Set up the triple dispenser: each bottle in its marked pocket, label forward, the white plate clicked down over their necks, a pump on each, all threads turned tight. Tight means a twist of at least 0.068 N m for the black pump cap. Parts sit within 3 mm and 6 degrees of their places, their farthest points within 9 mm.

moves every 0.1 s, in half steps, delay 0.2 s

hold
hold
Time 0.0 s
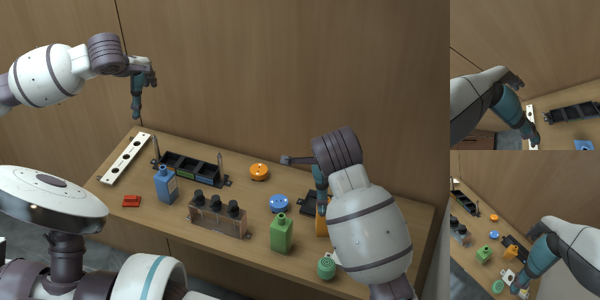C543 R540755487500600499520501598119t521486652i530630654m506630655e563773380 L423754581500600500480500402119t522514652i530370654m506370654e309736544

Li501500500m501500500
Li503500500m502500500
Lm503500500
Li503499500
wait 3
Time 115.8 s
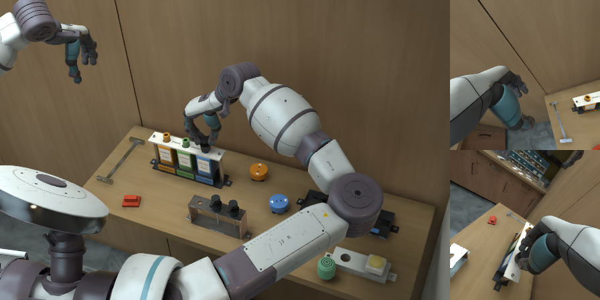C543 R465783566500600499410500543018t521536653i534572655m509576654e553752469 L384731587500600500480500402064t521484653i534400655m509400655e279720524

Ri499495498
Rt501511497i499495498m499494498
hold
hold
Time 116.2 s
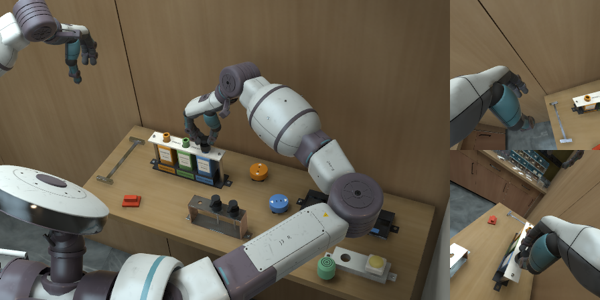C543 R465784566500600499410500543015t521538653i533573654m509575654e553752469 L384731587500600500480500402064t521484653i534400655m509400655e279720524

Rm500495498
R500500500500506500500
R500500500500514500500
R500500500500528500500
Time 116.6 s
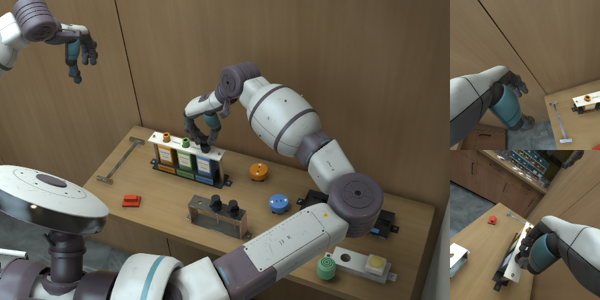C543 R465784566500600499410500543014t521538653i533572654m509574654e553752469 L384731587500600500480500402064t521484653i534400655m509400655e279720524

R500500500500546500500e512488474
R500500500500558500500t501511497
R500500500500560500500t501513497i499494498m500494497
R500500500502560499500t501515496i499493498m500493497e508480483
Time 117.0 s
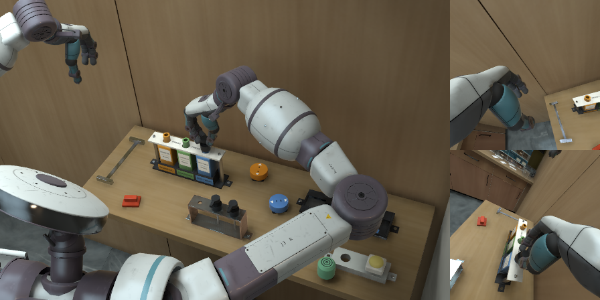C543 R465784567500600499424501566014t521538653i533572654m509574654e554750465 L384731587500600500480500402064t521484653i534400655m509400655e279720524

R500500500502560499500
R500500500500560500500t501515496e499482498
R498500501500560500500m499492497
R498500501502556499500
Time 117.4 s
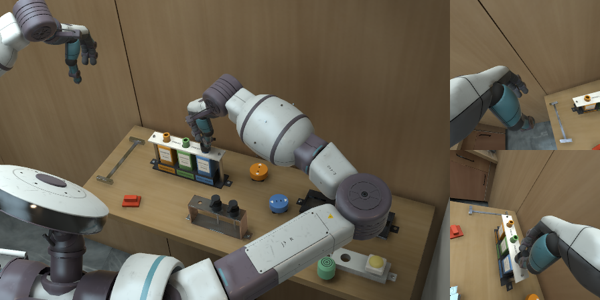C543 R465783567499600499461501592014t521539653i533572654m509574654e556745462 L384731587500600500480500402064t521484653i534400655m509400655e279720524

R498500501502550499500e487484519
R500500500500544500500
R500500500499542498500
R500500500499542498500e481484529
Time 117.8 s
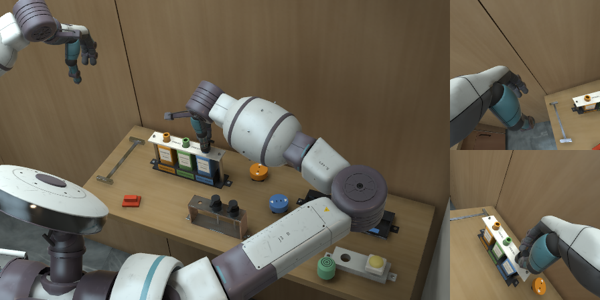C543 R465784567498600500500500600014t521539653i534572654m508574654e554741464 L384731587500600500480500402064t521484653i534400655m509400655e279720524

R497500499499542498500
R498500501499540498500
R498500501500540500500e478488533
R500500500500542500500
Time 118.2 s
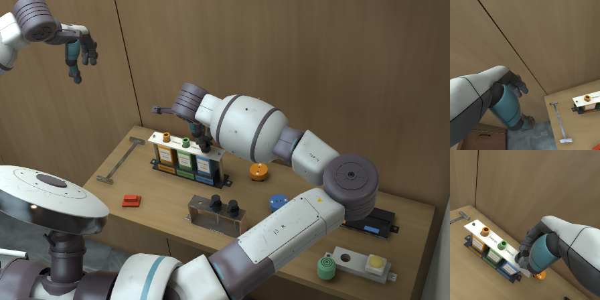C543 R465783567499600500531500595014t521539653i534572654m508574654e550738470 L384731587500600500480500402064t521484653i534400655m509400655e279720524

R500502500499542498500
R500500500499542498500
R498502501497542499500e470490539
R498500501497542499500e466478536
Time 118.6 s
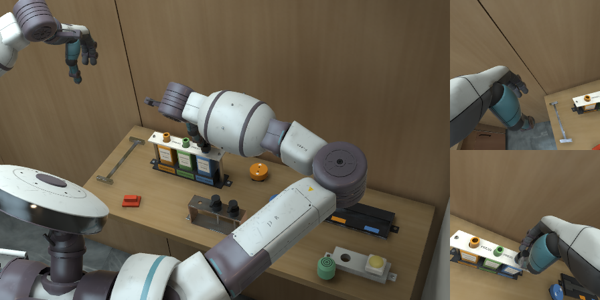C543 R465783567499600501559500581014t521539653i534572654m508574654e545734476 L384731587500600500480500402064t521484653i534400655m509400655e279720524

R500500500497540499500e463458529
R500500500499540498500e462446522
R500500500499542498500t500512497i499494498m500493497e462450522
R500500500500542500500t501511497i499495498m500494497e459452521
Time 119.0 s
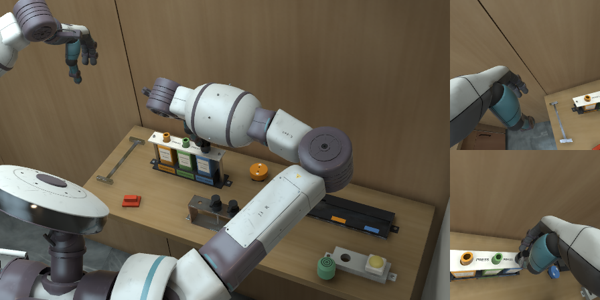C543 R465784567499600501581501559014t521539653i533572654m508574654e538729483 L384731587500600500480500402064t521484653i534400655m509400655e279720524

R500502500498542501500e458452520
R500500500497532499500t502510498i499496499
R500500500499516498500m500494498
Rt504511497m500493497
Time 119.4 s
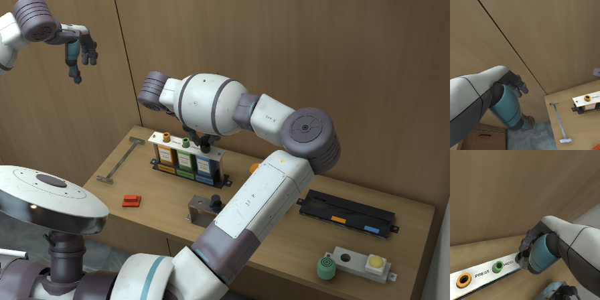C543 R465783567499600501595501532014t519538653i533571654m509575654e530719487 L384731587500600500480500402064t521484653i534400655m509400655e279720524

Rt504513496i499495498
Rt504515496m499491497
Rt502507498i500497499m500496498
Rt500500501i500500501m500500501
